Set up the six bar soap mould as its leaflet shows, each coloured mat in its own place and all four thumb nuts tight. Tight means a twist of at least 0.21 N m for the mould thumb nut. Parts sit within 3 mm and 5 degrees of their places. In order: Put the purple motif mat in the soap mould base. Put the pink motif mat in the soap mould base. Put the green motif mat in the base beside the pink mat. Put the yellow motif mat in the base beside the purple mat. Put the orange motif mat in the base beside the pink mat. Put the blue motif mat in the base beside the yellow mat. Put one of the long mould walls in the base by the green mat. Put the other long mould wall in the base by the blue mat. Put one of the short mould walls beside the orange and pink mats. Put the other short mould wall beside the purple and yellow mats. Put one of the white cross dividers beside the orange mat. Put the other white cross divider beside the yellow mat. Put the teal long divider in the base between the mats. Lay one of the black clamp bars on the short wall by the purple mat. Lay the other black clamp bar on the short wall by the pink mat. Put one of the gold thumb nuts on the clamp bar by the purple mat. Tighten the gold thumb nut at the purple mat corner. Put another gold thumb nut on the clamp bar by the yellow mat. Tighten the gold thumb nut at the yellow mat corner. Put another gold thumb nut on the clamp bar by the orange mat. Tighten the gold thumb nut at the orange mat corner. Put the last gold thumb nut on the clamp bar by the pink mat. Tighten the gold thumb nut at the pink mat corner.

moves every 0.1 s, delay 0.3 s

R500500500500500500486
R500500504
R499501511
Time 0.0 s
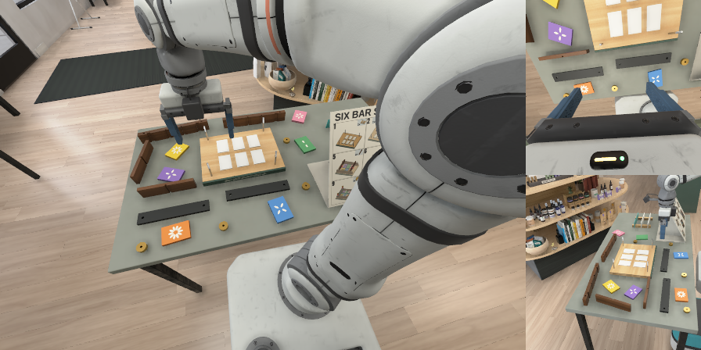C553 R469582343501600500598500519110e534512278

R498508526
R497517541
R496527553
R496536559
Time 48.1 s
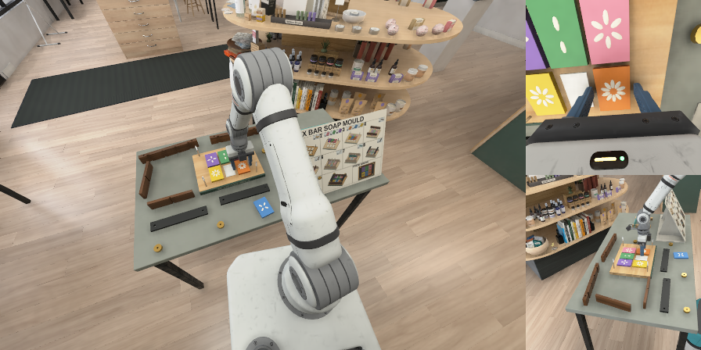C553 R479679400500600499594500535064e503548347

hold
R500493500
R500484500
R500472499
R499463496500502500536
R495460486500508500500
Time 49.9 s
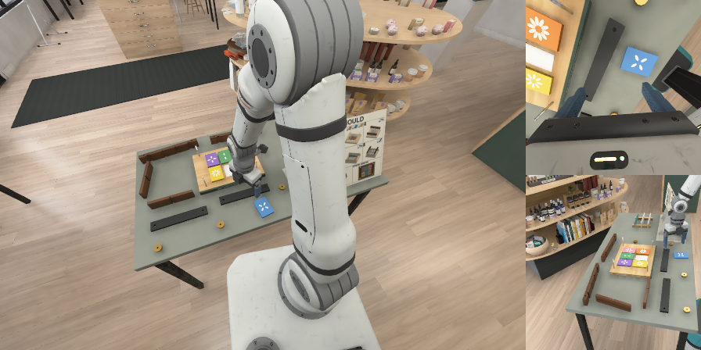C553 R491660355500600500572500431096e513522314

R510516497500506500500
R503507498500502499500
hold
hold
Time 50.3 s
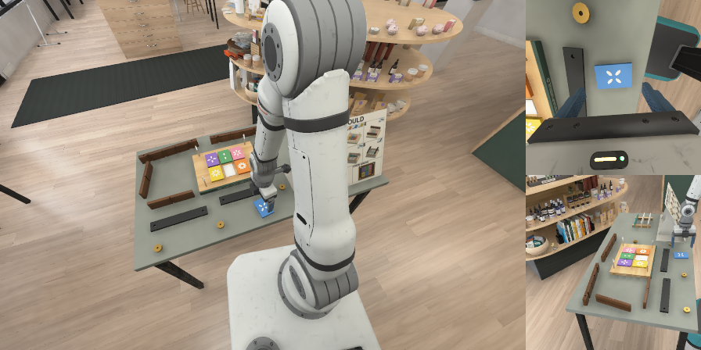C553 R504670350500600500548500412096e517524319

R500500501
hold
R500503500
R500507500
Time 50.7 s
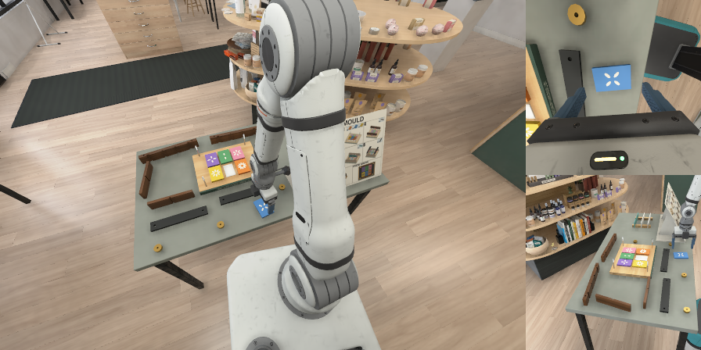C553 R504671349501600500547499412096e516524321

R500515501500499500500
R500520501
R500523501
R500522500
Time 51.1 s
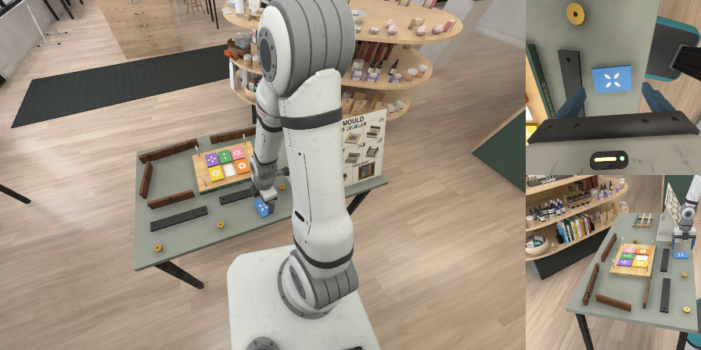C553 R504673350501600500547499412096e515525323

R500517500
R500511500
R500505500
hold
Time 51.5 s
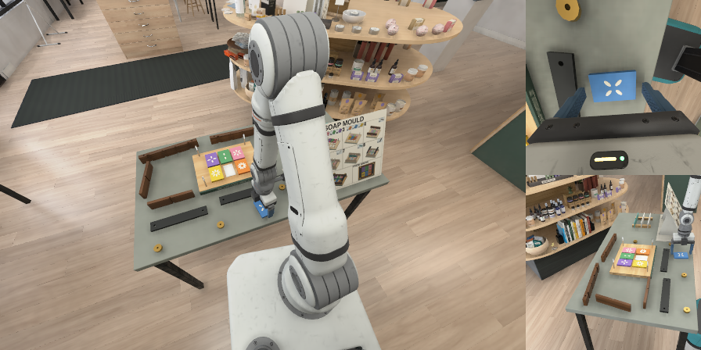C553 R504682350501600499548499412096e512532332

hold
R500500499500500500460
R500500499500500500460
R500500500500500500460
hold
R500500500500500500460
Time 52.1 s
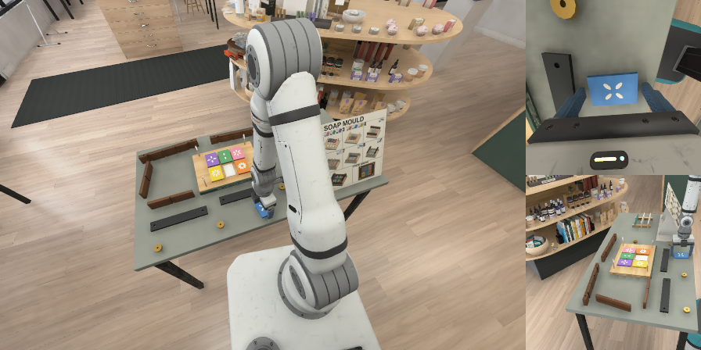C553 R504684350501600500548499412096e510534334

R500500500500500500490
R500500500500500500490
R500500500500500500490
hold
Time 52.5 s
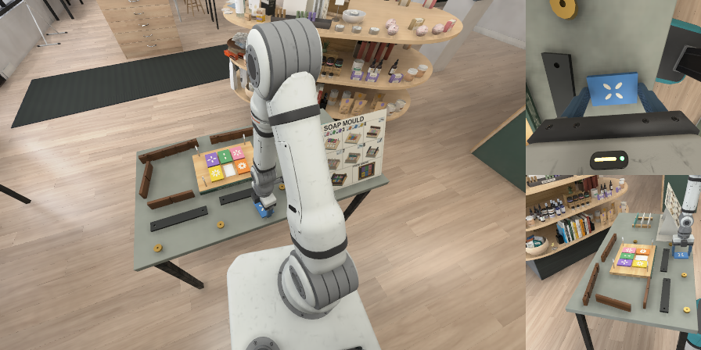C553 R504684350501600500548499412080e510534334

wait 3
R500493500
R500484500
R500472499
R499465500
R494466506
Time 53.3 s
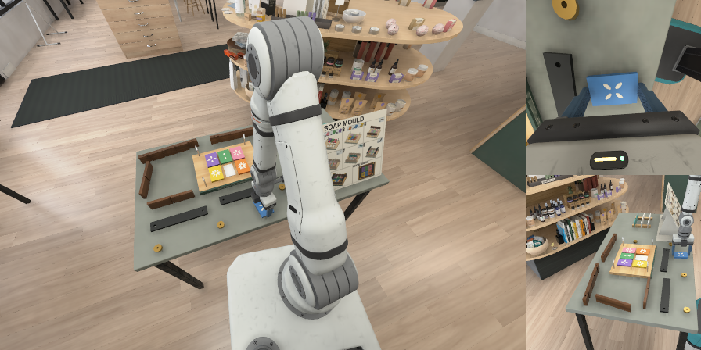C553 R504683350501600500548499412080e511533333

R487473515500501500500
R477484527500503501500
R468494537501504501500
R462499543502504501500
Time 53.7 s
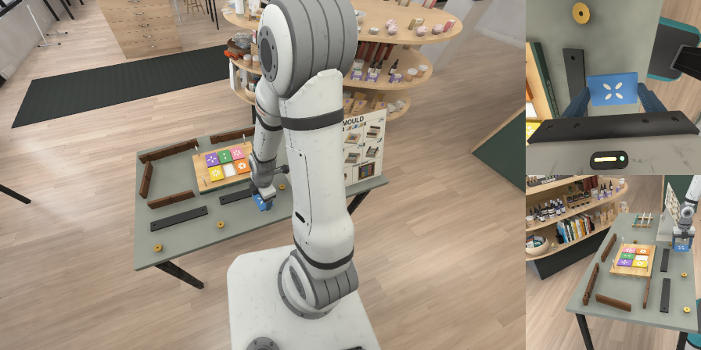C553 R503670352500600500548500412080e515525322

R459500546502504501500
R458499548502504501500
R458500548502504501500
R459501546502504501500
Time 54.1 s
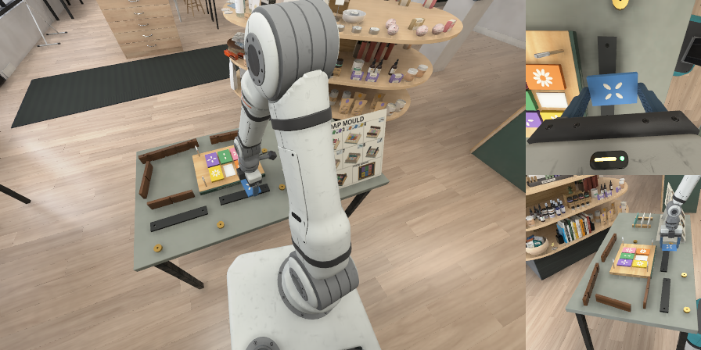C553 R491667364500600501544501410080e511527323

R463503542502504501500
R471509534502503501500
R479516524502502501500
R489517513
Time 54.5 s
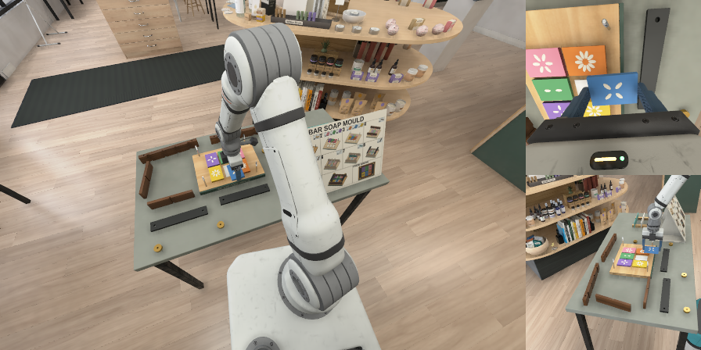C553 R474667384499600503538503408080e503535332

R496513505
R500507501
R500502500
hold
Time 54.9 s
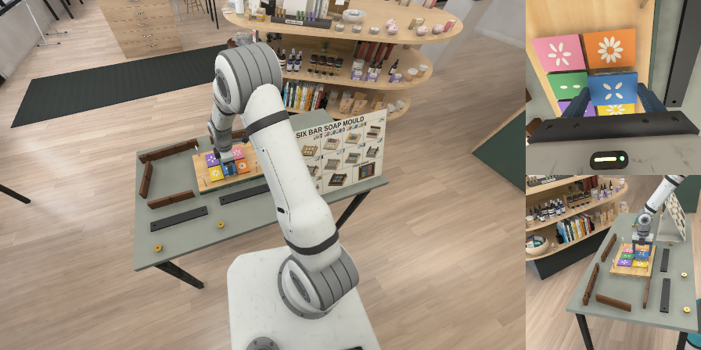C553 R465673394499600505535505406080e497543339

hold
R500504499
R500508500
R500510500
R501509500
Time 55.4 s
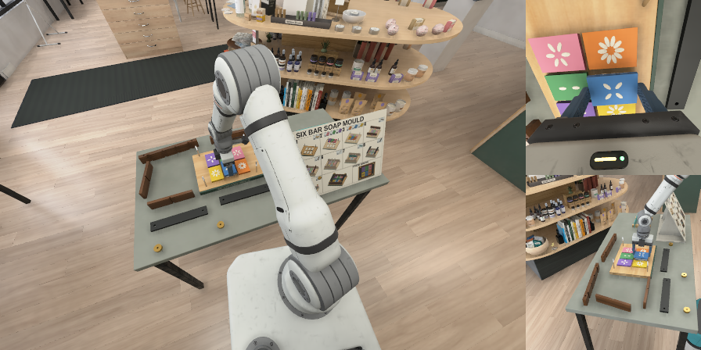C553 R464675395498600505535506407080e496545340

R501506499
hold
hold
R500500500500500500514
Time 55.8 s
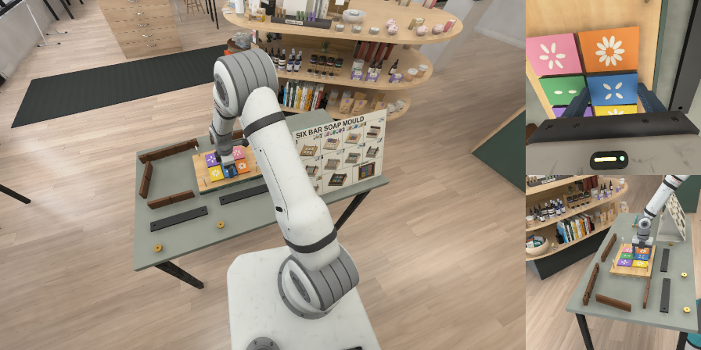C553 R465679395498600505535505407080e495547342

R500500500500500500505
hold
hold
R500500500
hold
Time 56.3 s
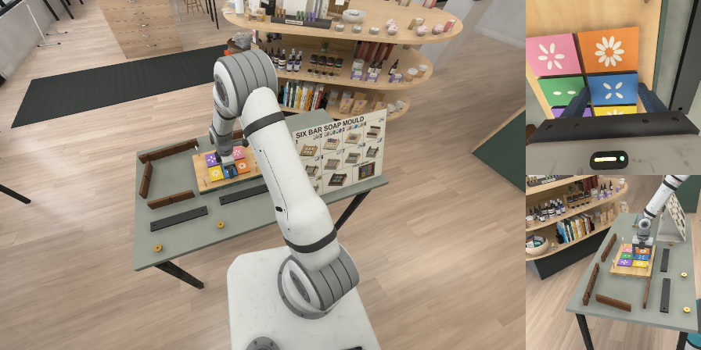C553 R465679395499600505535505407087e495547342

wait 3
R500492500
R501483501500500500460
R504470506500501500460
R510462514500502500460
R519460528499504500460
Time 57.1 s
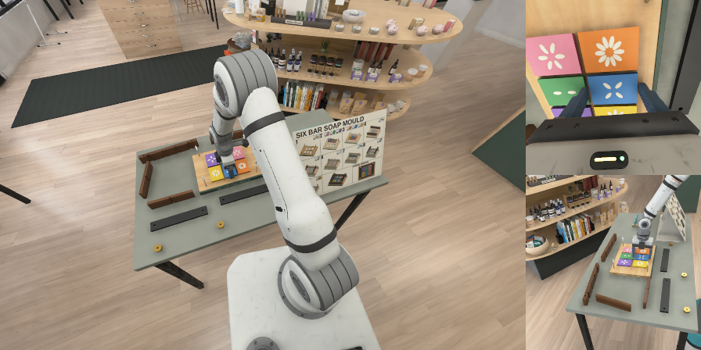C553 R465678395499600505535505407085e496547341

R528465540498506499463
R534478550498507499500
R536491553498507499500
R537498554498507499500
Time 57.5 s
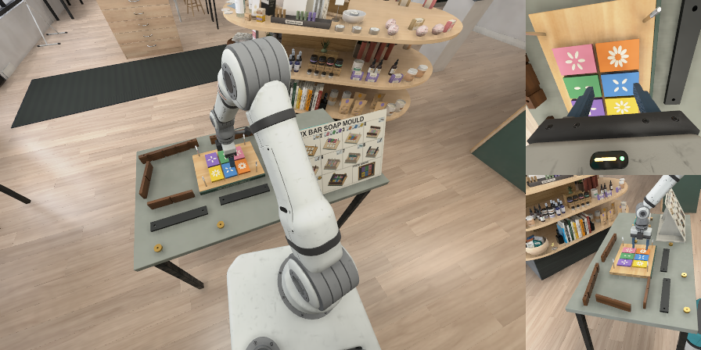C553 R468664401499600505532505406062e501541339

R536499553498507500500
R531500545498506500500
R524500535499505500500
R514502520500503499500
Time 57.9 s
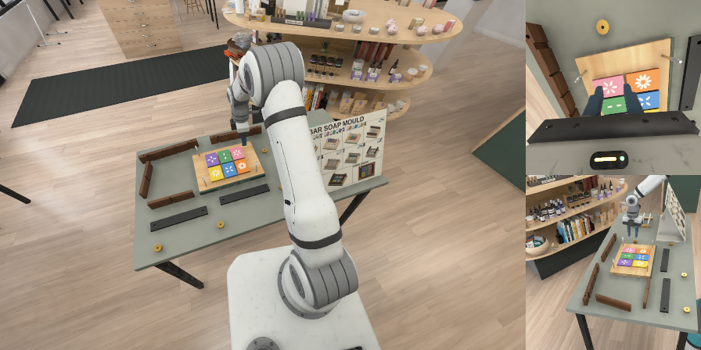C553 R481658419500600502524502403034e509547348

R506503509
hold
R500500501
hold
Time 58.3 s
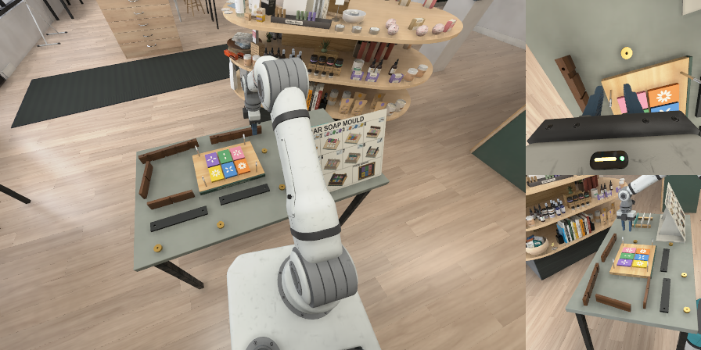C553 R493658437500600499516499401034e513556357

R500500500
hold
B506500505
B515500514
B525501527
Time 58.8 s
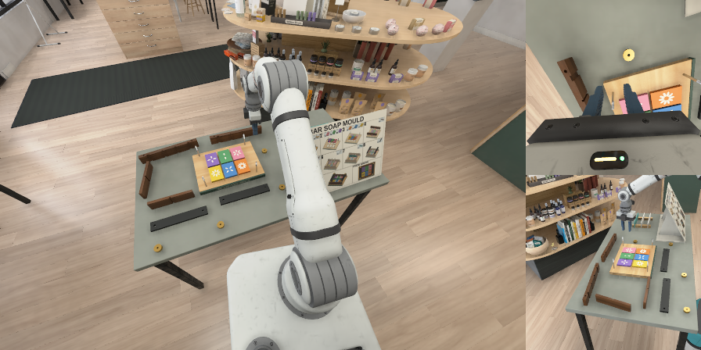C553 R493659438501600500515499401034e513557358

B532501539
R498500499 B538502546
B539504547
B536505545
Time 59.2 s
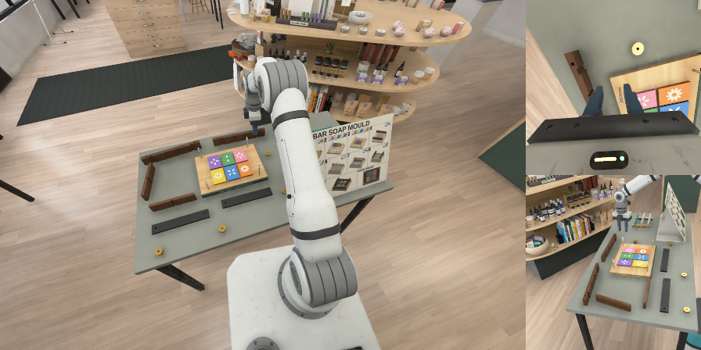C553 R493659438501600500515500401034e513557358

B528506535
R501498499 B518508515
R503498500
hold
